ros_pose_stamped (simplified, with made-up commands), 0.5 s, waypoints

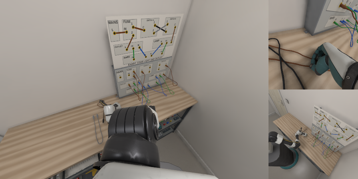R 248 -589 -3, 27 -14 -95, -46 -89 1, 0, tips 18 37 107, 19 52 108, 6 43 75, -10 40 66, -22 39 59. Base. Head -84 43. Camera -3 -88 750, 8 -73 -68, -99 -10 0
pose: {position: {x: 0.2478, y: -0.5894, z: -0.0035}, orientation: {x: 0.961, y: -0.231, z: 0.150, w: 0.039}}
gripper: {position: 0.0000}
thumb: {thumb_x: 0.0176, thumb_y: 0.0374, thumb_z: 0.1065}
index: {index_x: 0.0190, index_y: 0.0517, index_z: 0.1084}
middle: {middle_x: 0.0064, middle_y: 0.0432, middle_z: 0.0746}
ring: {ring_x: -0.0098, ring_y: 0.0401, ring_z: 0.0659}
little: {little_x: -0.0216, little_y: 0.0392, little_z: 0.0594}
base: {forward: 0.0000, left: 0.0000, turn_left: 0.000}
head: {pan: -1.466, tilt: 0.744}

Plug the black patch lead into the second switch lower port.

pose: {position: {x: 0.2479, y: -0.5893, z: 0.0309}, orientation: {x: 0.961, y: -0.231, z: 0.150, w: 0.039}}
thumb: {thumb_x: 0.0184, thumb_y: 0.0444, thumb_z: 0.1035}
index: {index_x: 0.0206, index_y: 0.0449, index_z: 0.1043}
middle: {middle_x: 0.0064, middle_y: 0.0432, middle_z: 0.0726}
ring: {ring_x: -0.0098, ring_y: 0.0401, ring_z: 0.0644}
little: {little_x: -0.0211, little_y: 0.0392, little_z: 0.0579}
base: {forward: 0.0000, left: -0.0001, turn_left: 0.000}
